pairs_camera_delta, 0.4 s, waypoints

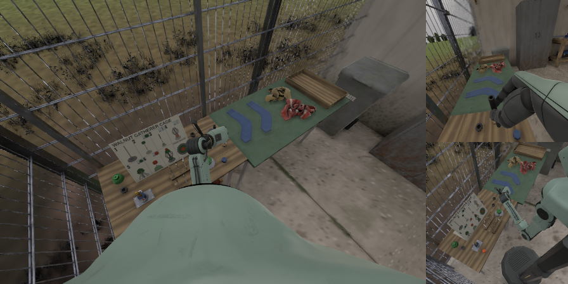R 11 -59 858, -17 -14 98, 97 -21 14, 1, tips 19 42 148, 21 70 150, 8 53 77, -14 50 69. Base. Camera 979, 0 -56 -83

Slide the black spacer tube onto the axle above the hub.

position x=-43 y=+23 z=-54 rotation rx=-0.1 ry=+9.6 rz=+14.9 grip=-1 thumb thumb_x=+2 thumb_y=+13 thumb_z=-4 index index_x=+2 index_y=-12 index_z=-4 middle middle_x=+0 middle_y=+0 middle_z=-1 ring ring_x=+0 ring_y=+0 ring_z=-1 | base forward=+0 left=+0 turn_left=+0.0
